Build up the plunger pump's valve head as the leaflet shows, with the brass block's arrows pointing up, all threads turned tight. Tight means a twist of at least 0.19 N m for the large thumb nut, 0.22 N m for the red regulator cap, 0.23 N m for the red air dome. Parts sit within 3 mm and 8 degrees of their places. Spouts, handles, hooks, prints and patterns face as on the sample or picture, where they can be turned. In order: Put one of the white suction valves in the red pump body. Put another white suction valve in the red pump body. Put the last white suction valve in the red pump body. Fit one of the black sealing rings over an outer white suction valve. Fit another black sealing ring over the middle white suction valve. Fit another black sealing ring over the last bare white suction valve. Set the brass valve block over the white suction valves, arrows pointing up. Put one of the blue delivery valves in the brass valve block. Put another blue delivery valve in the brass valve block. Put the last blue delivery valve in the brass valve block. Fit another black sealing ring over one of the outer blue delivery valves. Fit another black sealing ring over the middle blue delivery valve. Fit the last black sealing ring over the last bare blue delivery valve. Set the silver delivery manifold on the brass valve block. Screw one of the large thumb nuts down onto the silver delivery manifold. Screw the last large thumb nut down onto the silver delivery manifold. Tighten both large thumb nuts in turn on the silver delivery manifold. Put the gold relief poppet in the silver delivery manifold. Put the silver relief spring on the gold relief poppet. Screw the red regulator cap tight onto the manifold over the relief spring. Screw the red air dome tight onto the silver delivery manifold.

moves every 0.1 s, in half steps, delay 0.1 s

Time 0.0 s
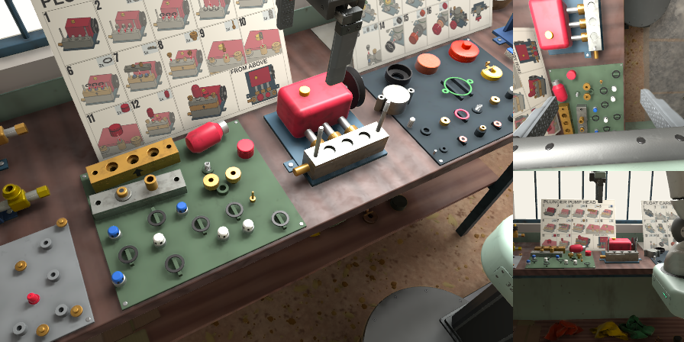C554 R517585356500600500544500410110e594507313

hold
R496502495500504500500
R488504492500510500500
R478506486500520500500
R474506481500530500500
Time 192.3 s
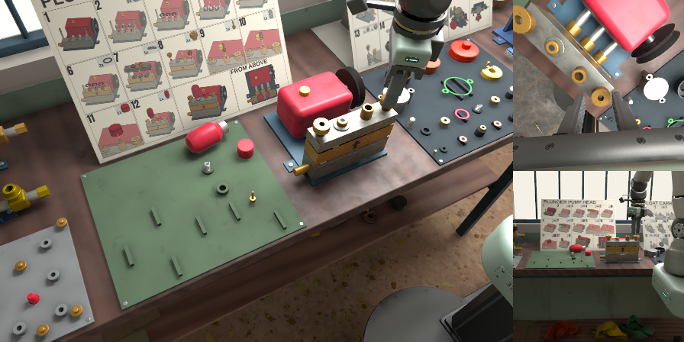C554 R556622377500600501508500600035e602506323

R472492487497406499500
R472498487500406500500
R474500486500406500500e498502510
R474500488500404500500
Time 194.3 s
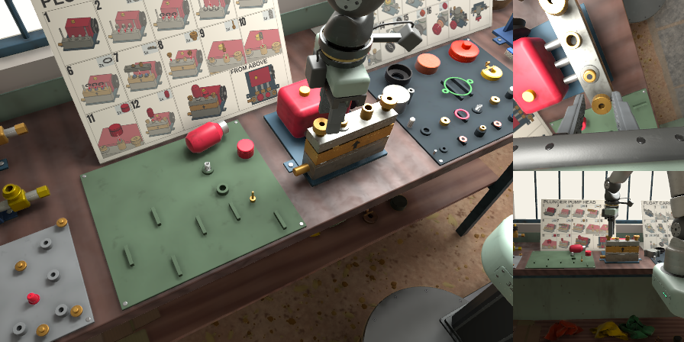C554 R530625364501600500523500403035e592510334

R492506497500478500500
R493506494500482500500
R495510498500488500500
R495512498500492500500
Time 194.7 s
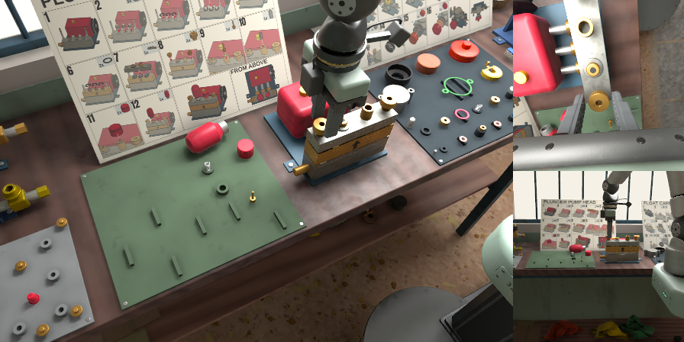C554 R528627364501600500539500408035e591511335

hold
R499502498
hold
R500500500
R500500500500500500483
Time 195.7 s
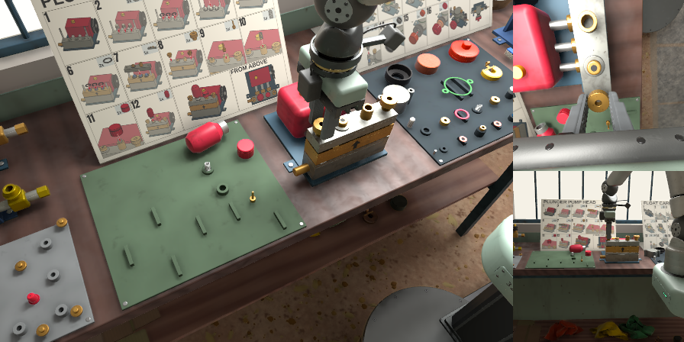C554 R527628363501600500541500409027e590511335

R500500500500558500500
R500500500500584500500
R500500500500598500500
R500500500500604500500
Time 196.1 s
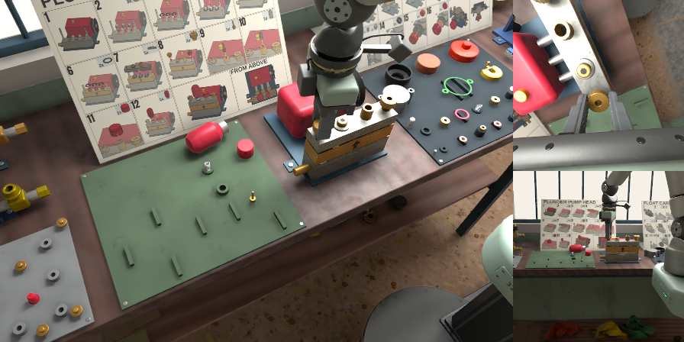C554 R527628363501600500492500400027e589511333

R500500500500606500500
R500500500500606500500
R500500500500606500500e498500490
R499500498500606500500
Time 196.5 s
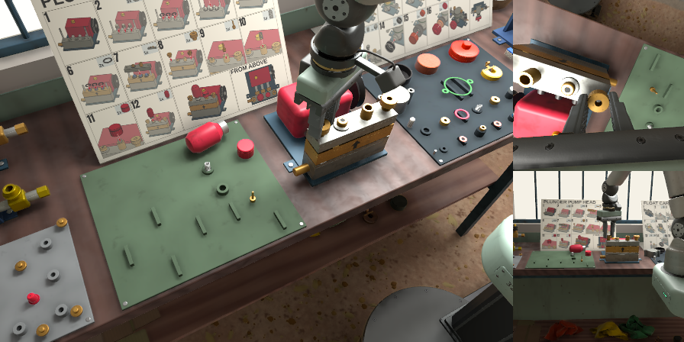C554 R528628363500600499422500438027e587511330

R499500498500606500500
R499500498500606500500
R499500498500602500500
R499500498500586500500
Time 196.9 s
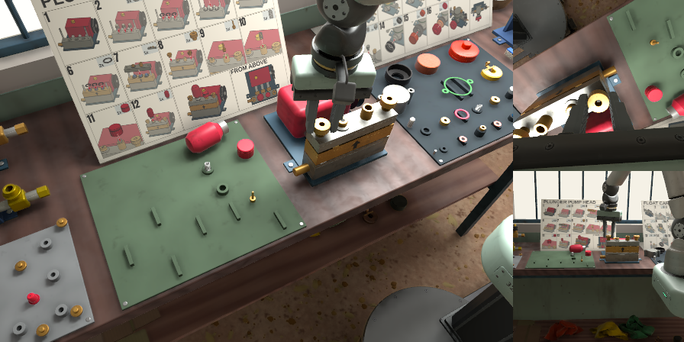C554 R528628363500600499401500515027e586511326

R499500498500570500500
R499500498500554500500
R499500498500538500500
R499500498500520500500
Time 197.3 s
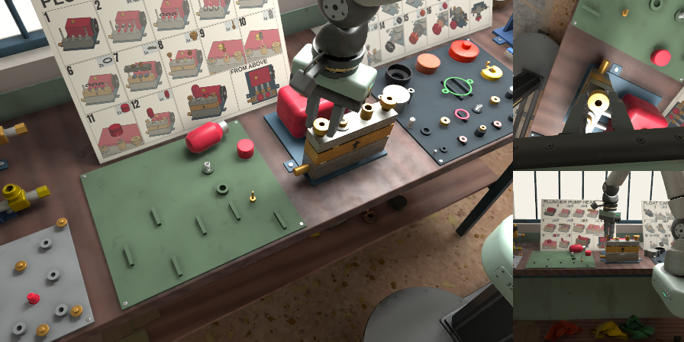C554 R528628363499600499420500560027e585511324

R499500498500506500500
hold
hold
R499500498500516500500
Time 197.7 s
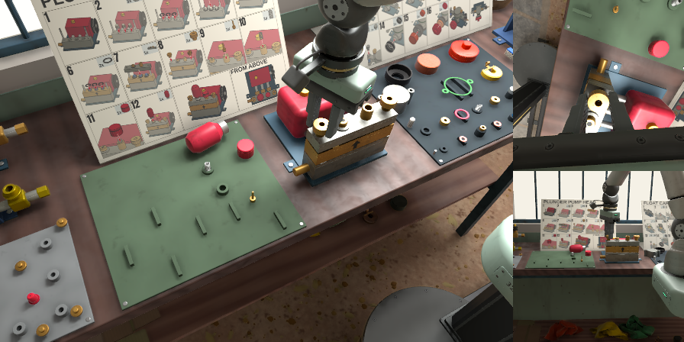C554 R528628363499600500424500565027e585511324

R499500498500534500500
R499500498500538500500
R497500499500534500500
R497500499500520500500
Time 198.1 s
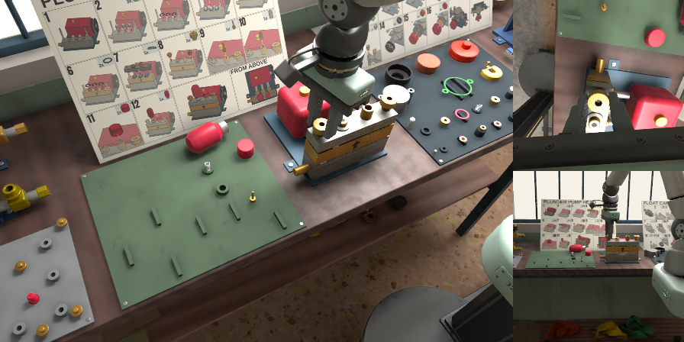C554 R528628363499600500442500581027e584511323

hold
hold
R500500500500500500500
hold
hold
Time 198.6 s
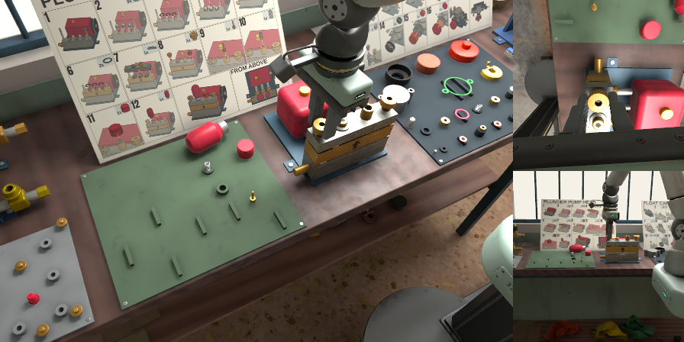C554 R528628363499600500447500585027e584511322

hold
R500500500500498500510
R500500500500500500509
hold
R500492500
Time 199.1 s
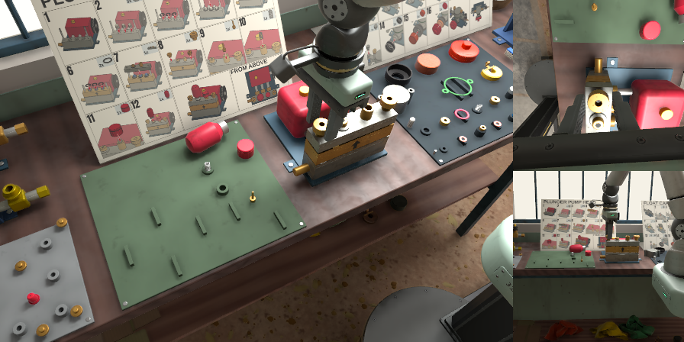C554 R528628363499600500447500585036e584511322

R500482500500498500500
R503470501500486500500
R509464505500470500500
R520468510502452499500
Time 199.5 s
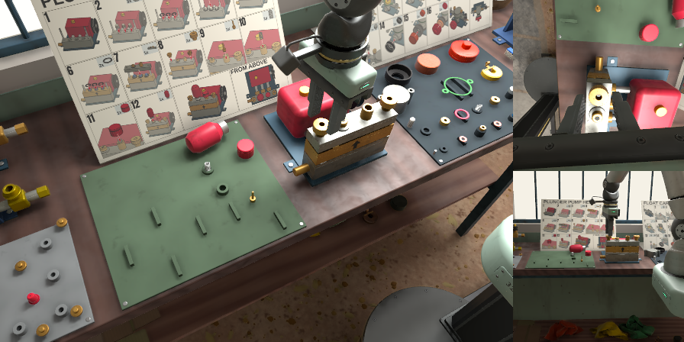C554 R529622364499600500437500578036e588509322

R528478513502438499500
R531488514500430500500
R532494516500428500500
R531498514502426499500
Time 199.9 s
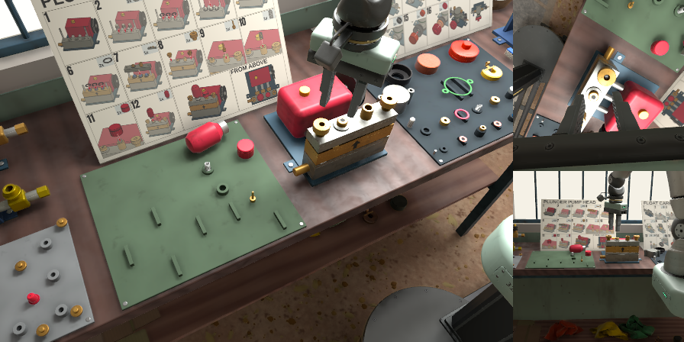C554 R535619367499600500407499537036e594507322

R528498513502426499500
R526500514499428498500
R526502514499428498500
R528502513500428500500
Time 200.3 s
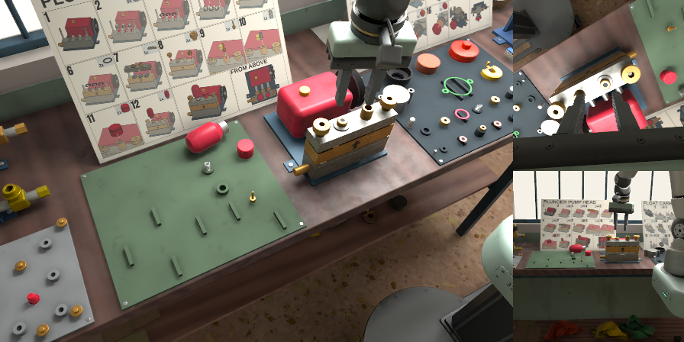C554 R541619370500600500402500481036e598507323

R528502513500428500500
R526506512502428499500
R526506512502426499500
R528506513500426500500
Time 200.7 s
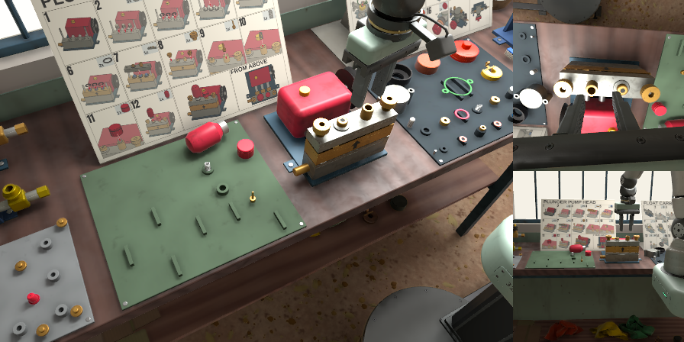C554 R547620373499600501427500432036e600506324

R528508513500428500500
R526510514500430500500
R528512513500430500500
R526516512502438499500
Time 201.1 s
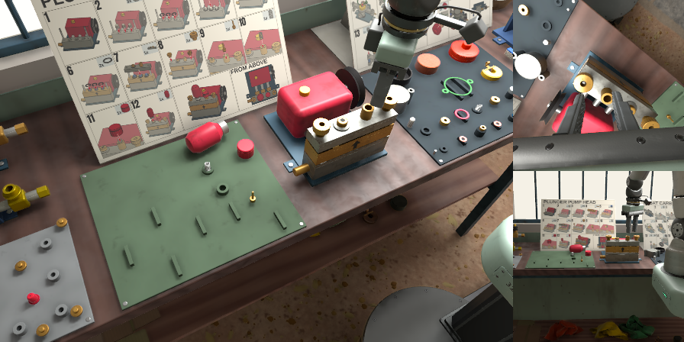C554 R553622376499600500467500406036e602506325

R520516510502450499500
R514514507500464500500
R509512505500476500500
R505510502500482500500
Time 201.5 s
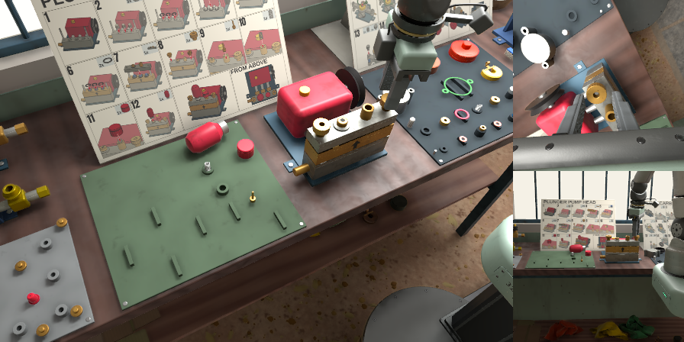C554 R557625378499600500503500400036e602506327

R505510502499484498500
R503512503499488498500
R501514502500494500500
hold
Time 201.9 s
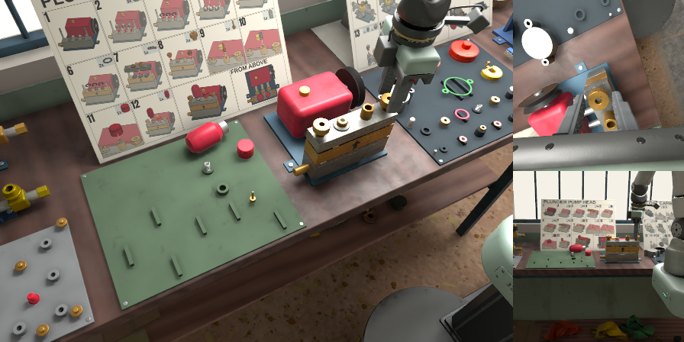C554 R558628378500600500512500401036e601507329

R502502499
R500500500
R500500500500498500500
hold
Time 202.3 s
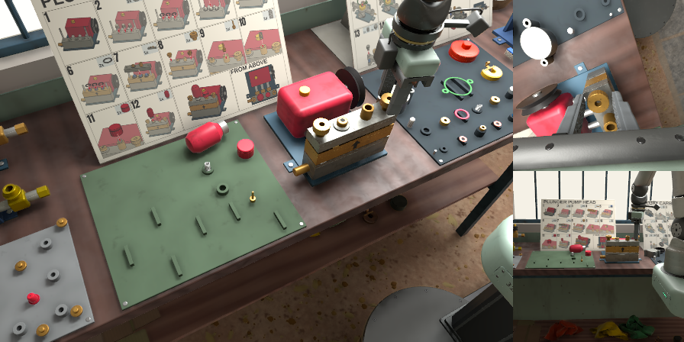C554 R558628378500600500513500401036e601507329

hold
R500500500500500500482
hold
hold
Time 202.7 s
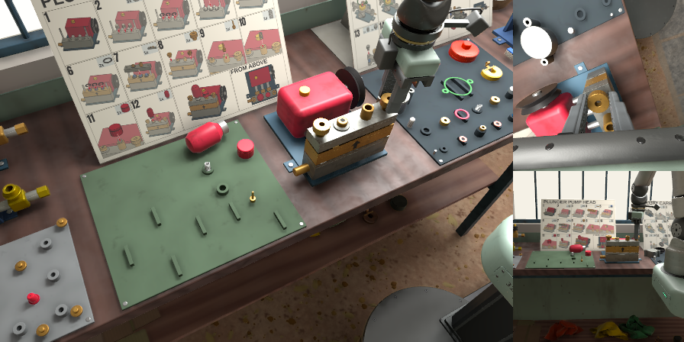C554 R558628378500600500513500401027e601507329

hold
R500500500500502500500
R500500500500524500500
R500500500500554500500
R500500500500580500500
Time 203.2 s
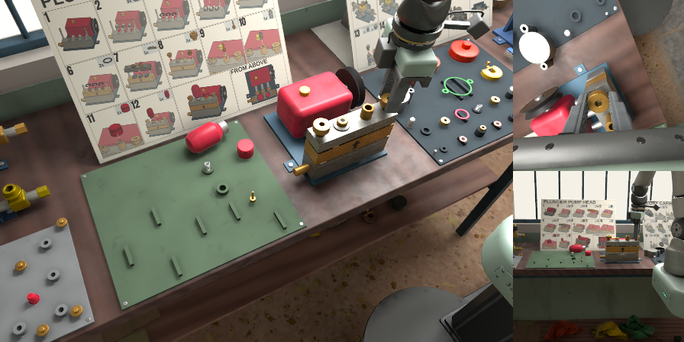C554 R558628378500600500499500400027e600507329

R500500500500596500500
R500500500500604500500
R500500500500606500500e499500498
R500500500500606500500
